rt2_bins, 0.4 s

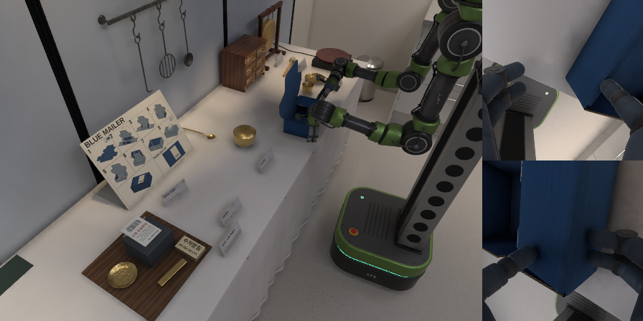R 503 -121 65, 29 59 -76, 23 -81 -54, 50, tips 0 -34 131, 12 33 132, -12 33 132. L 478 126 77, 13 -25 -96, 42 -86 28, 80, tips 0 50 146, 12 -47 146, -12 -47 146. Base. Camera 263 1372 1006, 30 -68 -67, -91 -41 1

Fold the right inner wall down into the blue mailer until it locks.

0 126 130 115 60 128 102 154 128 128 128 128 128 128 128 128 128 128 128 128 128 128 128 124 128 127 127 128 128 128 128 128 128 128 128 128
